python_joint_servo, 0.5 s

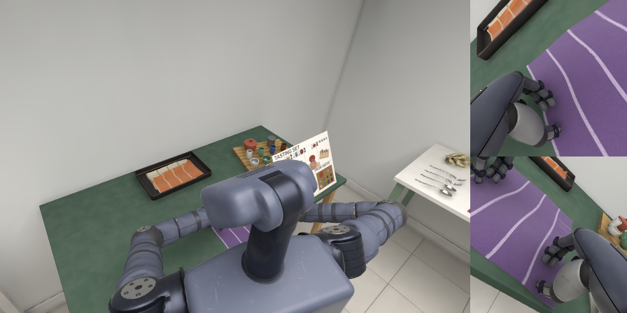R joints 52 71 -90 112 -162 27 -119, 485 -279 819, 15 6 -99, 92 35 16, 25, tips 15 27 124, 24 67 125, 6 67 125, -10 40 66, -21 39 60. L joints 59 2 -87 79 27 -89 96, 529 -71 817, -8 -3 -100, -95 -29 8, 25, tips 15 -27 124, 24 -67 125, 6 -67 125, -10 -40 66, -22 -39 60. Torso joints 720. Base. Camera -184 173 1760, 74 -31 -59, -34 -94 7
right.servo_j([0.912, 1.244, -1.565, 1.962, -2.834, 0.471, -2.069])
right.gripper.move(0.025)
right.move_thumb(0.015, 0.027, 0.124)
right.move_index(0.024, 0.067, 0.125)
right.move_middle(0.006, 0.067, 0.125)
right.move_ring(-0.010, 0.040, 0.066)
right.move_little(-0.021, 0.039, 0.060)
left.servo_j([1.033, 0.031, -1.518, 1.373, 0.472, -1.546, 1.670])
left.gripper.move(0.025)
left.move_thumb(0.015, -0.027, 0.124)
left.move_index(0.024, -0.067, 0.125)
left.move_middle(0.006, -0.067, 0.125)
left.move_ring(-0.010, -0.040, 0.066)
left.move_little(-0.022, -0.039, 0.060)
torso.move(0.720)
base.move(0.000, 0.000, 0.000)

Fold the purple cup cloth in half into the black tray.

right.servo_j([1.052, 1.173, -1.616, 1.906, -2.560, 0.584, -2.228])
right.gripper.move(0.063)
right.move_thumb(0.015, 0.005, 0.124)
right.move_index(0.024, 0.080, 0.125)
right.move_middle(0.006, 0.080, 0.125)
right.move_ring(-0.010, 0.040, 0.065)
right.move_little(-0.021, 0.039, 0.059)
left.servo_j([1.049, 0.049, -1.508, 1.395, 0.496, -1.535, 1.620])
left.gripper.move(0.054)
left.move_thumb(0.015, -0.014, 0.124)
left.move_index(0.024, -0.082, 0.125)
left.move_middle(0.006, -0.082, 0.125)
left.move_little(-0.021, -0.039, 0.060)
